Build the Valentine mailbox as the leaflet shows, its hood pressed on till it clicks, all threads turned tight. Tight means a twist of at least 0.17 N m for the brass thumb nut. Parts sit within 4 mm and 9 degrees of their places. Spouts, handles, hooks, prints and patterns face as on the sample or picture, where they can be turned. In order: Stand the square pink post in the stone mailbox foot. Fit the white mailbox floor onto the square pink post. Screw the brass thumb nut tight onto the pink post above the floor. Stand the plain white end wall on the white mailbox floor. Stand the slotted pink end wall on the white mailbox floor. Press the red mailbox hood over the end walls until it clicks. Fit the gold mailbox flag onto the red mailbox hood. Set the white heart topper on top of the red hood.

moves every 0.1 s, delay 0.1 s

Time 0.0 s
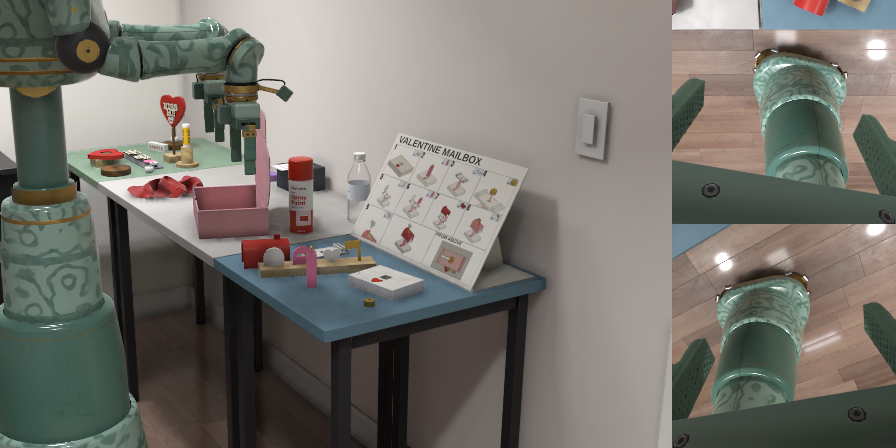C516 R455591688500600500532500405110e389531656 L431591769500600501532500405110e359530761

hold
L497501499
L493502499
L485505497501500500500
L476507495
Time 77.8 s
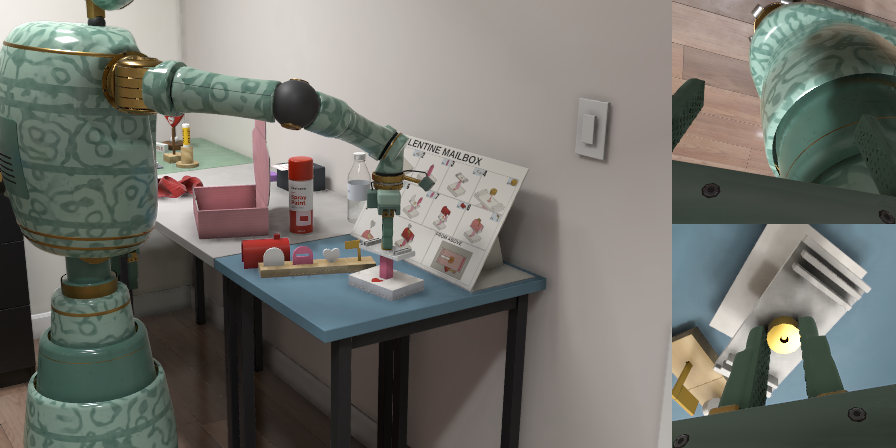C516 R528644728501600499494499400023e481559683 L367690798500600500556500417110e298618783

R500505500501516499500
R500505500501516500500
R500505500501517500500
R500505500501516500500
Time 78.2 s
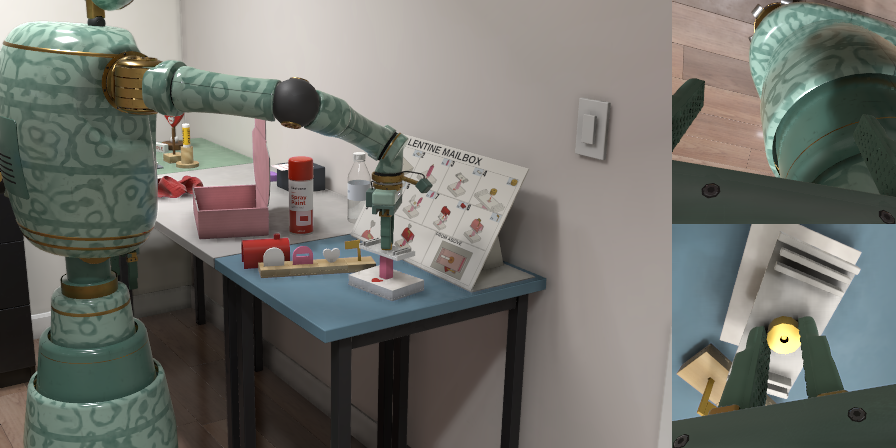C516 R528644728501600498474499403023e481559683 L367690798500600501556500417110e298618783

R500505500501516499500
R500505501501516499500
R500505501501517500500
R500505501501517500500
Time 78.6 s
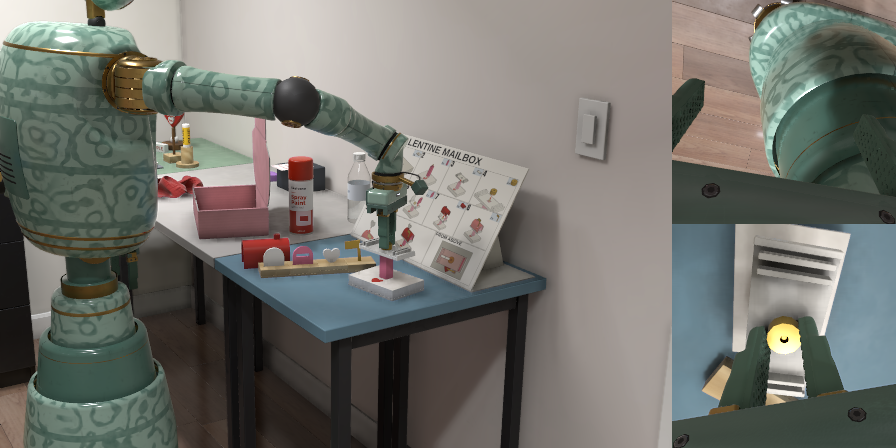C516 R528644728501600498450499413023e481558684 L367690798500600501556500417110e298618783

R500505501501516499500
R500505501501516499500
R500505500501516499500
R501505500501516499500
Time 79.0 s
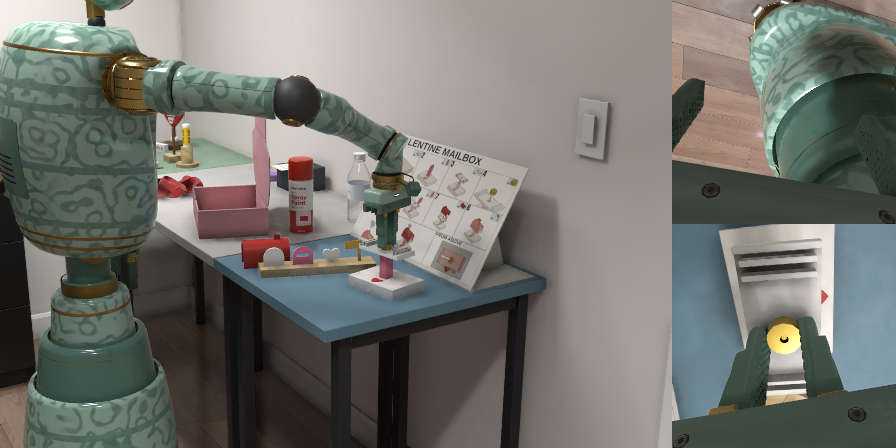C516 R528644728501600498433499426023e481558684 L367690798500600501556500417110e298618783

R501505501501516499500
R501505501501517499500
R501505501501517499500e501497502
R501505501501516499500
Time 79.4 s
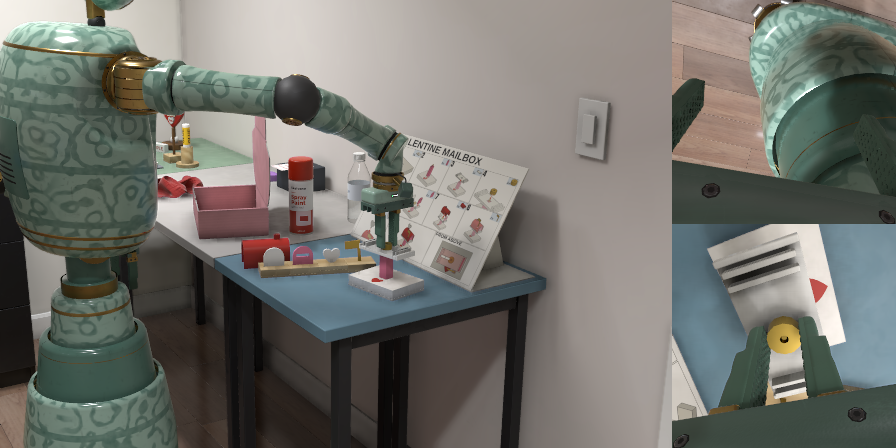C516 R528644728501600498418500443023e481558684 L367690798500600501556500417110e298618783

R501505501501516499500
R501505501501516499500
R501505500501516499500
R501505500501517499500
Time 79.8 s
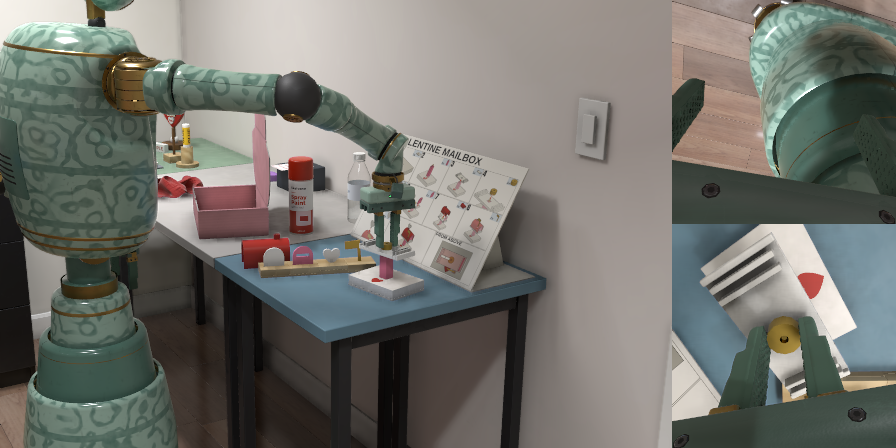C516 R528644728501600498406500466023e481556685 L367690798500600501556500417110e298618783

R501505501501517499500
R501505501500516499500
R501505501500516499500
R501505500501516499500
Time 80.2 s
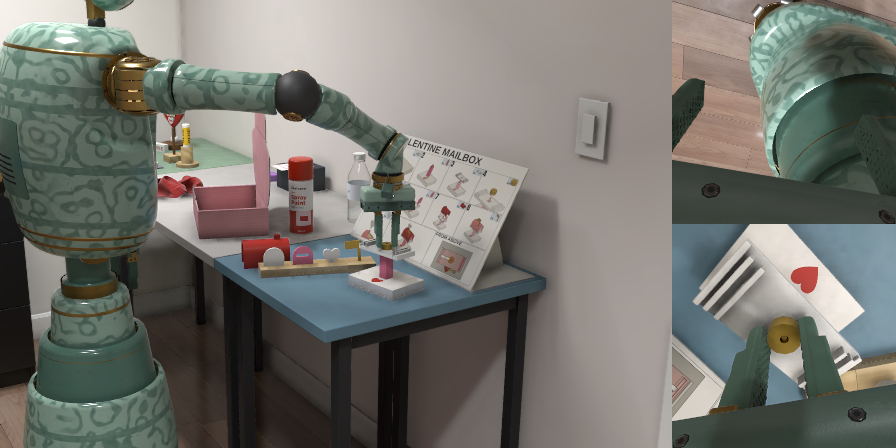C516 R528644728501600498401501485023e481556685 L367690798500600501556500417110e298618783

R501505500501511499500
hold
hold
R501503501
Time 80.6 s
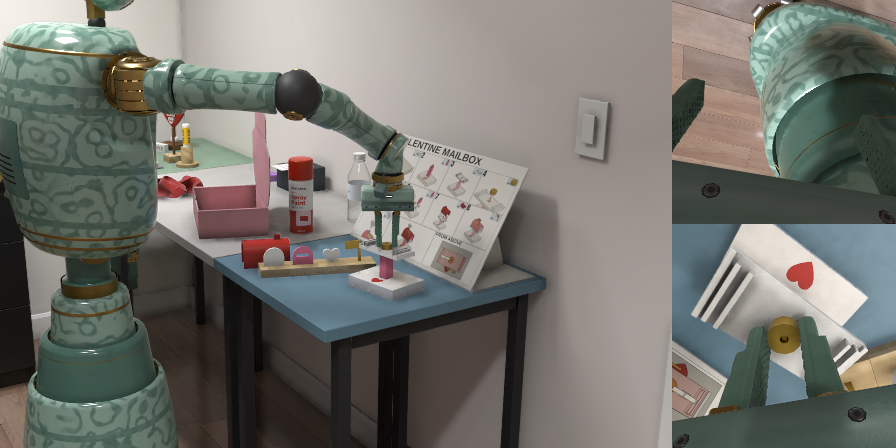C516 R528644728501600499400501500023e481555685 L367690798500600501556500417110e298618783

R501501501500501499514
R501500500
hold
hold
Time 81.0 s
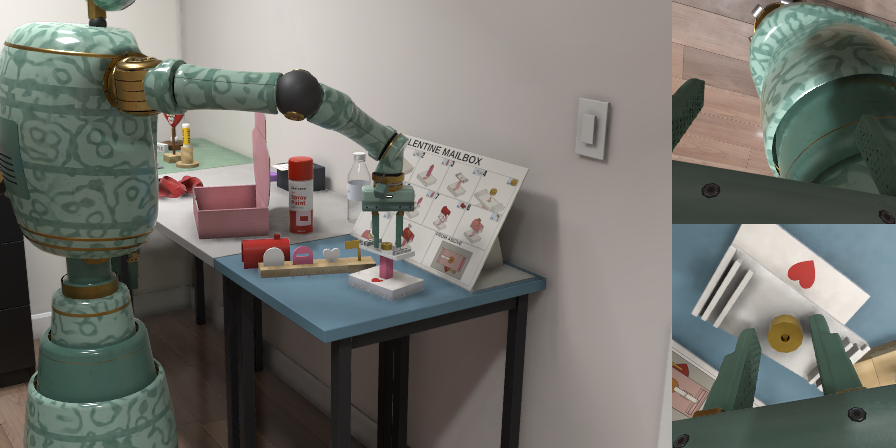C516 R529644728502600499400502501037e481555685 L367690798500600500556501417110e298618783

hold
R500500500
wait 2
R499495500
R499489500
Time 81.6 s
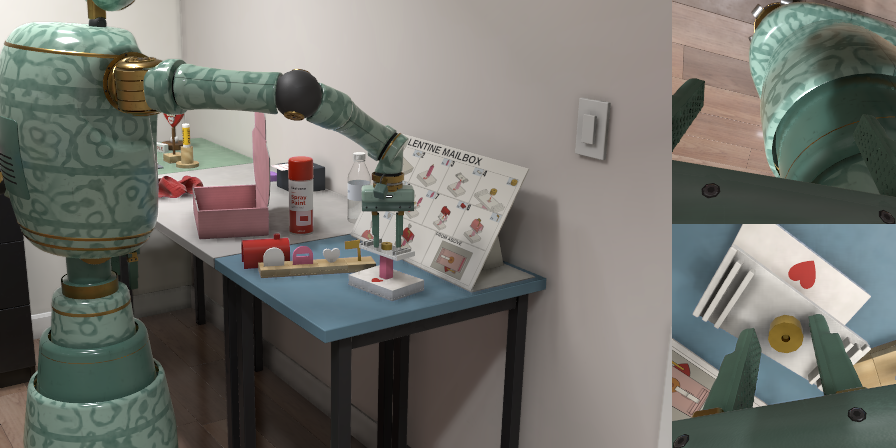C516 R529644728502600499400502501037e481555685 L367690798500600500556500417110e298618783

R497483501500498500500
R493480503500494500500
R484482506500487500500
R475484509500480500500
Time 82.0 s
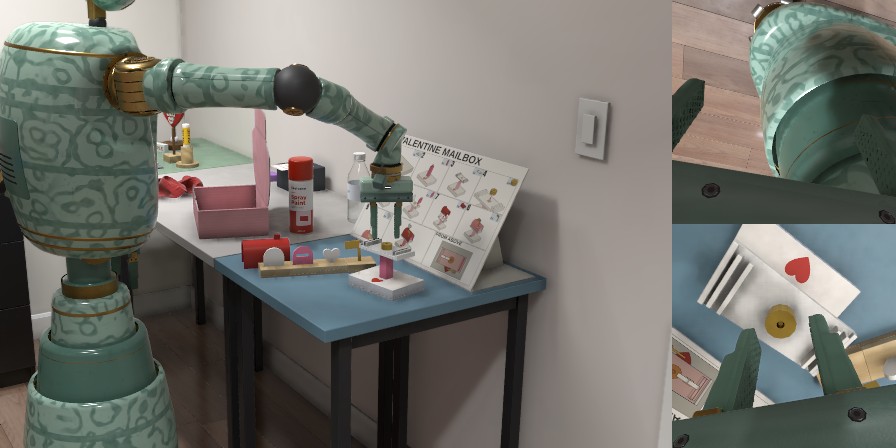C516 R527638729502600499400502497037e481552682 L367690798500600500556501417110e298618783

R469488512500475500500e495490488
R466491513500473501486e496491491
R464495514500472501500
R463497513500471501500
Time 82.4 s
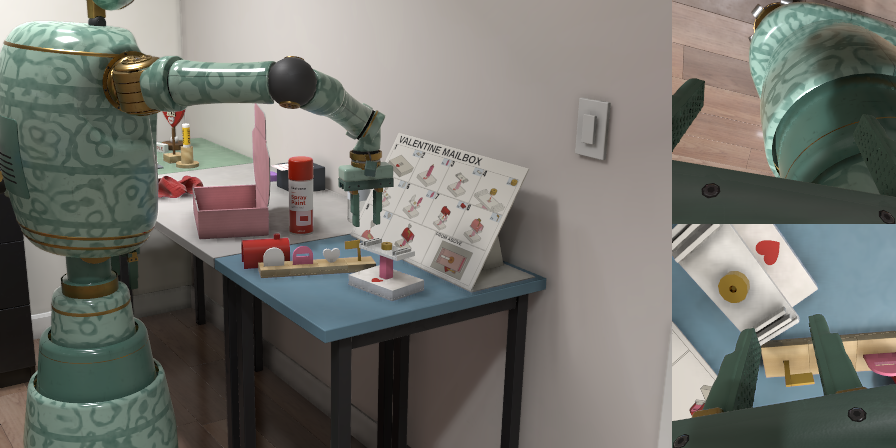C516 R515632733503600499407502464028e479548678 L367690798500600500556500417110e298618783

R464498513500471501500
R464499513500471501500
R464501514500471501500
R464503514500472501500
